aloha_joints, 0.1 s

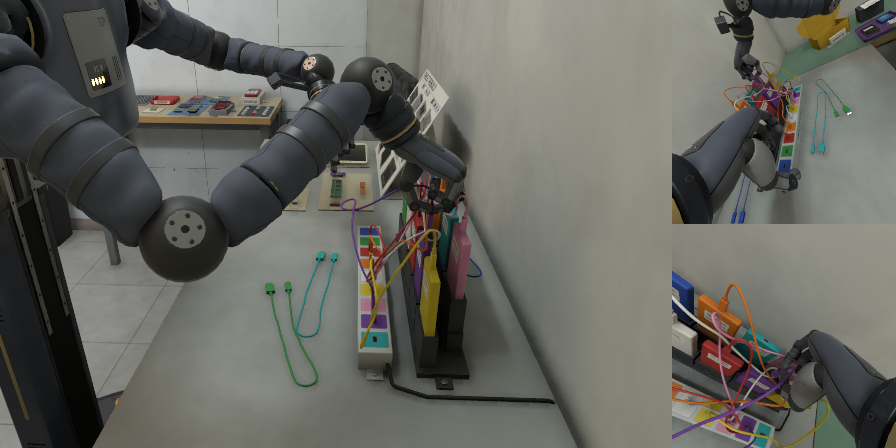R joints 49 13 -43 91 18 -90 40, 625 -65 939, 0 -1 -100, 100 3 0, 0, tips 17 38 106, 19 53 109, 7 45 62, -10 43 56, -22 42 51. L joints 30 68 -42 112 105 -50 -42, 444 219 913, 0 -24 -97, -42 88 -22, 44, tips 15 -7 120, 15 -87 121, 6 -44 74, -10 -40 66, -22 -39 60. Torso joints 705. Base. Camera 517 -775 1265, -5 90 -44, 100 6 1
[0.521, 1.191, -0.731, 1.950, 1.829, -0.871, -0.732, 0.46, 0.015, -0.007, 0.120, 0.015, -0.087, 0.121, 0.006, -0.044, 0.074, -0.010, -0.040, 0.066, -0.022, -0.039, 0.060, 0.858, 0.228, -0.756, 1.587, 0.318, -1.575, 0.705, 0.00, 0.017, 0.038, 0.106, 0.019, 0.053, 0.109, 0.007, 0.045, 0.062, -0.010, 0.043, 0.056, -0.022, 0.042, 0.051, 0.705, 0.000, 0.000, 0.000]

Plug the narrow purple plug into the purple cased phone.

[0.521, 1.190, -0.731, 1.949, 1.829, -0.871, -0.732, 0.46, 0.015, -0.007, 0.120, 0.015, -0.087, 0.121, 0.006, -0.044, 0.074, -0.010, -0.040, 0.066, -0.021, -0.039, 0.060, 0.858, 0.228, -0.755, 1.585, 0.320, -1.575, 0.704, 0.00, 0.022, 0.063, 0.088, 0.025, 0.030, 0.089, 0.007, 0.045, 0.063, -0.011, 0.043, 0.056, -0.021, 0.041, 0.051, 0.705, 0.000, 0.000, 0.000]
